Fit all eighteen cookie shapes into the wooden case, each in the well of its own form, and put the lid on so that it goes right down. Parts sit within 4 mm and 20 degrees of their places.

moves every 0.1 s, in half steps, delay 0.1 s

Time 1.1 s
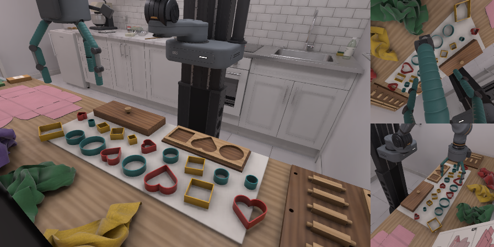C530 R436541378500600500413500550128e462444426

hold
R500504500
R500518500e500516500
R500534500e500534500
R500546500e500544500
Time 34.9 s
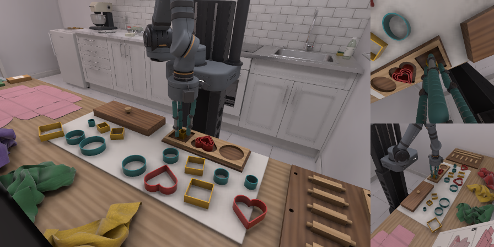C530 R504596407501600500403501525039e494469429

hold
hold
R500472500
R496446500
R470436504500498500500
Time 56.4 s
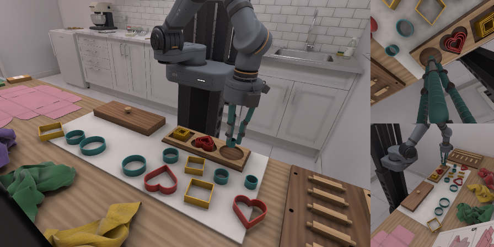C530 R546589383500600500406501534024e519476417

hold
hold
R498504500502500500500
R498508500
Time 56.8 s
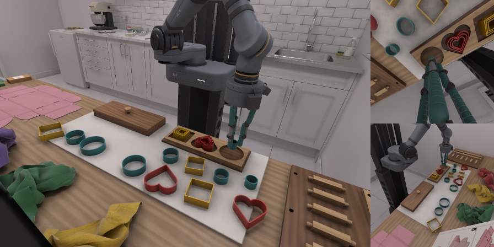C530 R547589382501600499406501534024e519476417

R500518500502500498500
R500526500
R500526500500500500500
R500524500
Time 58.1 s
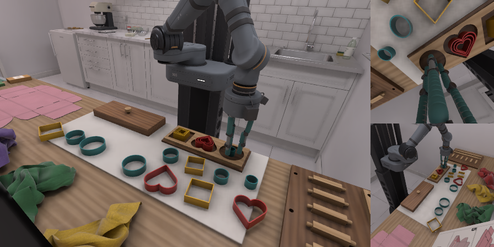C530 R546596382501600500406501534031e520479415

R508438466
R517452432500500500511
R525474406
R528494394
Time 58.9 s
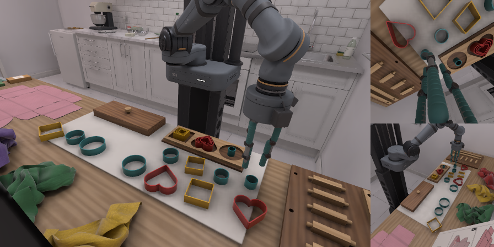C530 R554587353501600501406501534042e527489397

R502530494
hold
hold
hold
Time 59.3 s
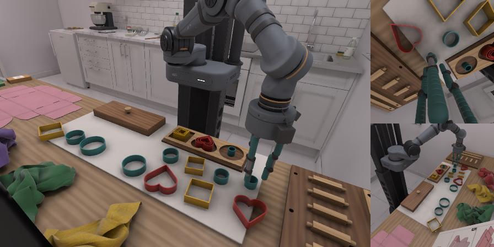C530 R554592351501600500406501535042e527491397

R500508498
R500516498
R500522498
R500524500
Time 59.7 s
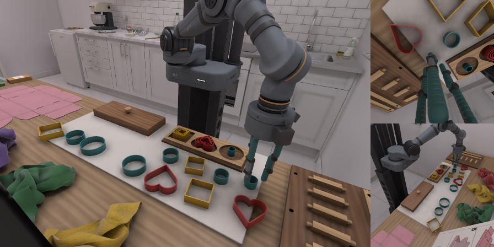C530 R554595351501600499406502535042e528492396

R500520502
R500512500
R500504500500500502500
hold
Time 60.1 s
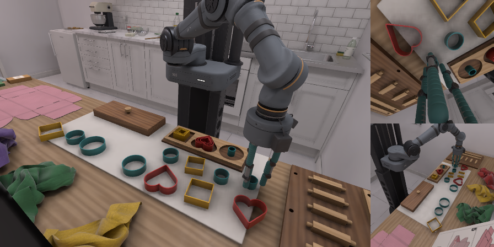C530 R554598351501600500406501535042e528494395

hold
R500500500500500500488
hold
hold
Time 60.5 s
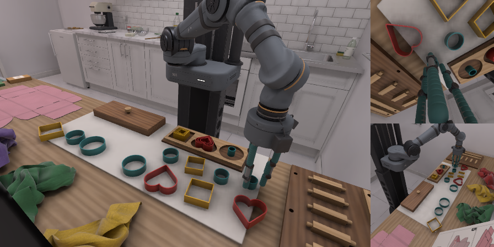C530 R554598351501600499406501535037e529494395

hold
R500502500500500500495
hold
R500496500
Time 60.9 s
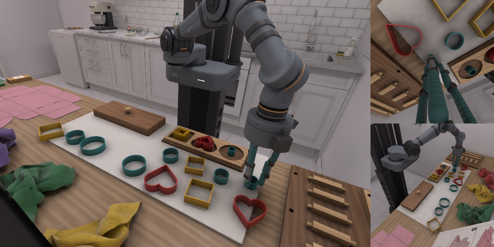C530 R554598351501600499406501535033e529494395

R500476500
R498452506
R492442532
R485446562
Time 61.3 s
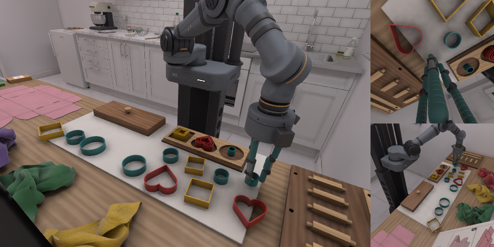C530 R554591352501600499406501535033e527488399

R479464584
R475484596502498500500
R477500596
R479506588
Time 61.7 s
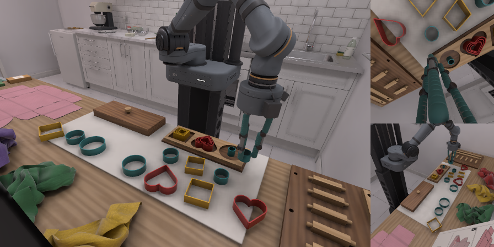C530 R549585370501600498406501534033e521477412

R483514566
R489520542
R496514518
hold
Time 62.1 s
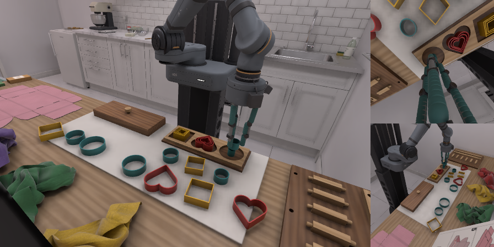C530 R546588382501600499406501534033e519475417

R500500500
hold
hold
R500504500500500498500
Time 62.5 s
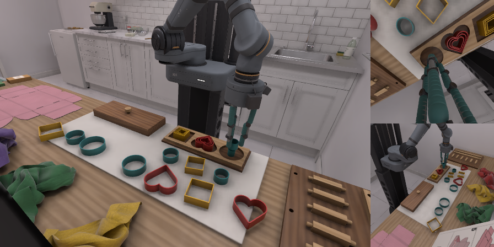C530 R546588382501600500406501534033e519475417

R498510500
R498518500
R500526498
R502528500
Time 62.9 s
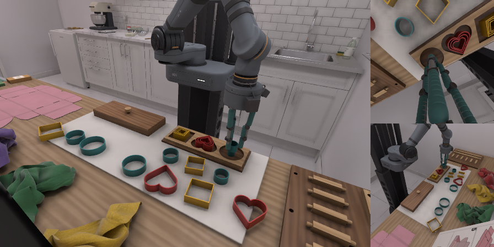C530 R546592382502600500406502534033e519477416

R500526500
R500518500
R500510500500500500510
R500504500500500500506
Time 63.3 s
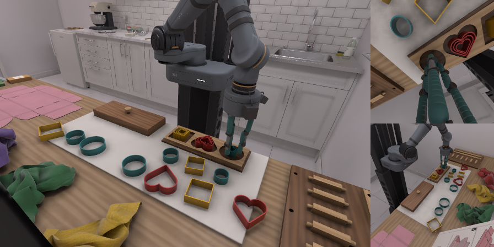C530 R546596382501600500406502534033e521479414

hold
hold
hold
hold
R500500500
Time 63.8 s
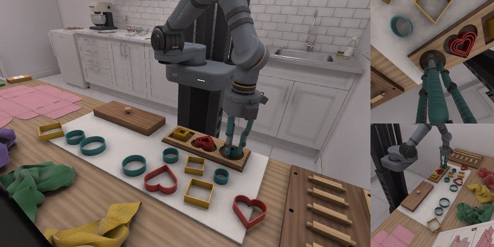C530 R546596382501600500406501534038e521479414

hold
hold
hold
R500476500
R498456496
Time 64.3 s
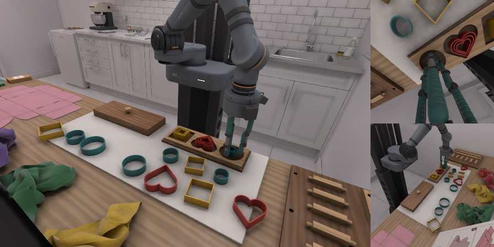C530 R546595382502600500406502534039e520478415

R486454472
R473468444502500500512
R465484421502500500500
R461498415
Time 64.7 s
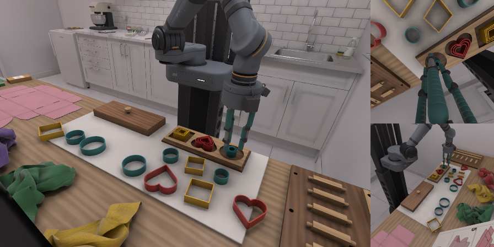C530 R541587372502600500406502534044e516477411

R463506419
R467514430498498502500
R475524450e490534472
R486528472
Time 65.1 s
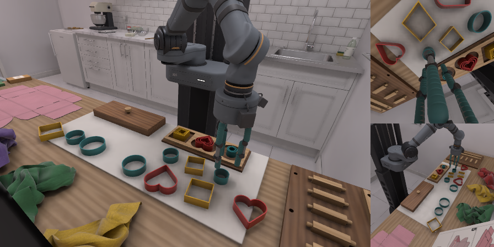C530 R534590357501600501406501533051e514484402

R494518488
hold
hold
hold
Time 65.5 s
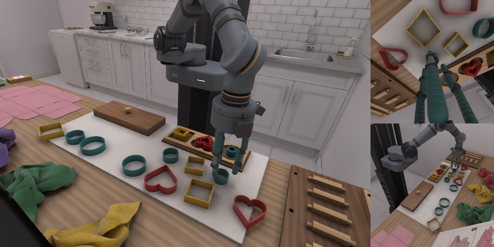C530 R534592356501600500406501533051e513486401

R500508502
R500516502
R500524500
R500526498
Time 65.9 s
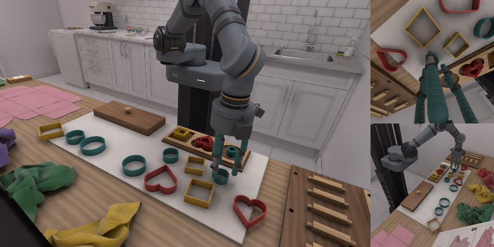C530 R534595356501600500406501533051e514487400

R500520500
R500510500
hold
hold
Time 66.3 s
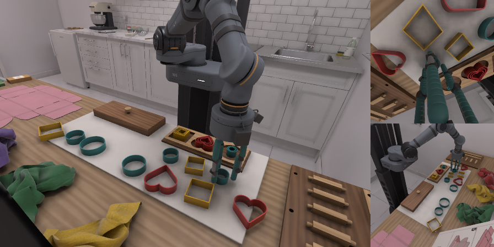C530 R534598356501600500406501533051e514489399

R500500500498500500488
hold
R500500500500500500500
hold
hold
